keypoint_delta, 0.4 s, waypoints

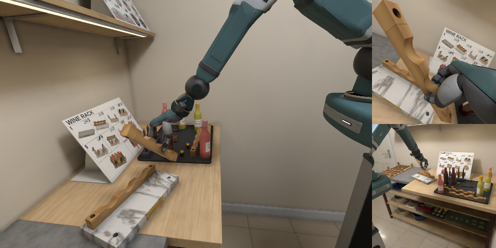R -103 283 563, -12 96 -25, -90 0 44, 18, tips 16 30 124, 21 63 125, 5 64 125. Base. Camera 462, -1 34 94, 100 4 0

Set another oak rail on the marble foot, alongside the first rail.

R482577471483498498510498485t503529489i499481493m500491496 B500500500
